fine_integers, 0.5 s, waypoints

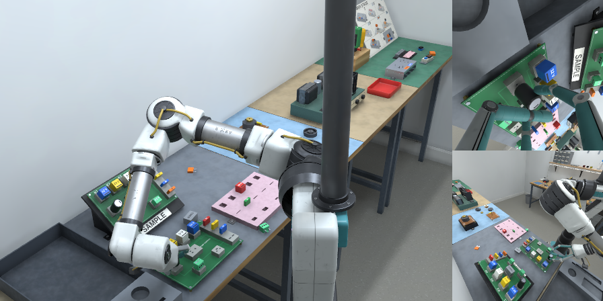R 401 -216 71, 2 -70 -71, 4 -71 70, 37, tips 0 34 175, 19 7 203, -19 8 203. Base. Camera 99 893 1118, 11 -85 -52, -99 -12 -2
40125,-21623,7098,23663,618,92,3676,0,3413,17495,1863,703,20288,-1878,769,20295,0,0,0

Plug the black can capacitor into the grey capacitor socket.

40139,-21624,6199,23673,622,111,2316,0,3427,17483,397,455,19923,-528,520,19928,12,-5,-1
